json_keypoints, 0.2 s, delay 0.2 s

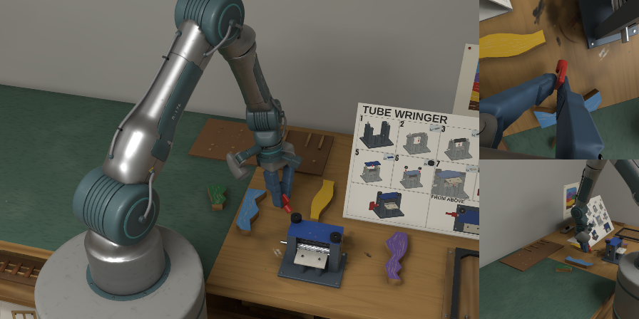R 501 -96 63, -5 -20 -98, -95 31 -1, 7. Base. Camera -662 -733 1238, 66 43 -62, 52 -85 -3
{"arm": {"points": [507.7, -72.6, 180.8, 514.0, -100.4, 63.5, 488.8, -92.1, 63.1]}, "base": [0.0, 0.0, 0.000]}

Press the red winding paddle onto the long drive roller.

{"arm": {"points": [431.9, -44.6, 158.1, 443.0, -104.6, 54.3, 423.0, -104.5, 54.0]}}
